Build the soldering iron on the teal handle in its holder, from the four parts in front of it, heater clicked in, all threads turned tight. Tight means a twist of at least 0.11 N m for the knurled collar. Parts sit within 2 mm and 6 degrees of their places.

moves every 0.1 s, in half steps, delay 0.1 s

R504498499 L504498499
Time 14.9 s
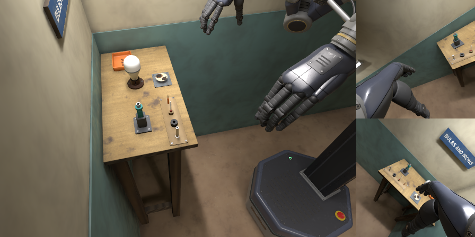C552 R535591419500600500409500458096t515488623i521606624m504606625r487607622l472604602e606597446 L553584327500600500591500542096t515512623i521394624m504394625r487393622l472396602e612549270

B503501500
B511502500
B522504500
B533506500
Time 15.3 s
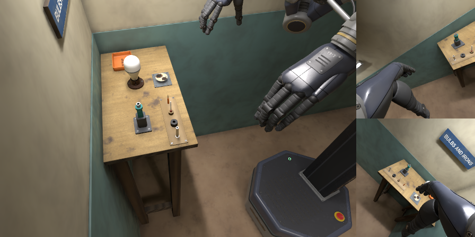C552 R533591418500600500409500458096t515488623i521606624m504606625r487607622l472604602e605597445 L552583326500600500591500542096t515512623i521394624m504394625r487393622l472396602e611549269

B541507500
L494504493 B547508500
B549508500
B549509500
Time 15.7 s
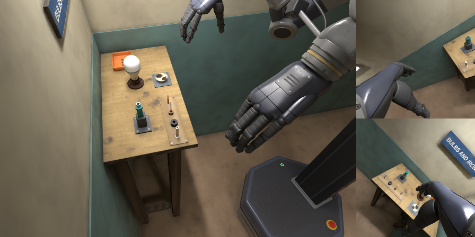C552 R516591406500600500409501458096t515488623i521606624m504606625r487607622l472604602e590597435 L534584314500600500591500542096t515512623i521394624m504394625r487393622l472396602e597549259

B546508500
B541507500
B533506500
B524504500
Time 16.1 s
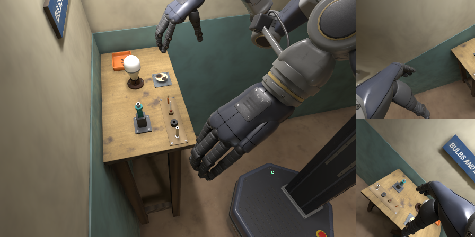C552 R500591395501600500409501458096t515488623i521606624m504606625r487607622l472604602e573597423 L518584303500600500591500542096t515512623i521394624m504394625r487393622l472396602e579549247

B514502500
hold
hold
hold
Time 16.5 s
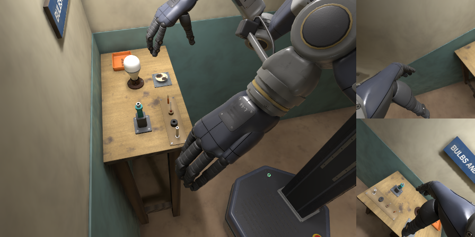C552 R496591392500600500409501458096t515488623i521606624m504606625r487607622l472604602e567597419 L514584300500600500591500542096t515512623i521394624m504394625r487393622l472396602e573549243

hold
hold
R497500495
hold
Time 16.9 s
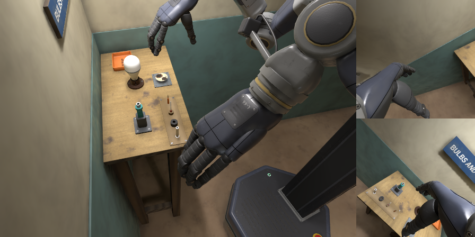C552 R496591392500600500409500458096t515488623i521606624m504606625r487607622l472604602e567597419 L514584301500600500591500542096t515512623i521394624m504394625r487393622l472396602e574549243

hold
hold
R504498499m500499500 L504498499
Ri498500500m500488501r500494501l500499500
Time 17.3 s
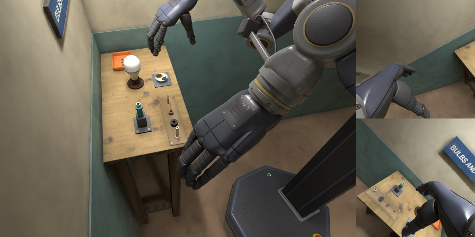C552 R496591392500600500409500458096t515488623i521606624m504606625r487607622l472604602e567597419 L514584301500600500591500542096t515512623i521394624m504394625r487393622l472396602e574549243

Ri496500500m500457488r500467498l502482507
Ri495500500m502442464r502438474l505451500
Ri496500500m502454454r502443453l507437475
Rm502478464r503467451l505454453
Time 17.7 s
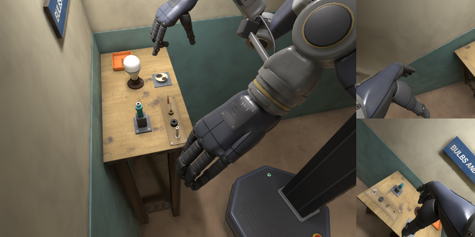C552 R496591392500600500409500458077t515488623i517605624m504555604r487557610l474571608e567597419 L514584300500600500591500542096t515512623i521394624m504394625r487393622l472396602e574549243

Rl503482460
Rm500498493r500499490l500499479
Rm500500495l501500496
R500506490500502500500t500507501i500488501r500501496l501501496
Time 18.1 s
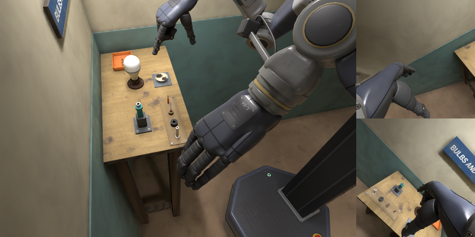C552 R496591392500600500409500458072t515488623i515605624m506543577r490539570l478538563e567597419 L514584301500600500591500542096t515512623i521394624m504394625r487393622l472396602e574549243

R496520472500504500500t500512501i500483501
R491542461500508500500t500512501i500485501
R491572459500510500500t500513500i500487500
R494594464500512502500t500513500i500486500
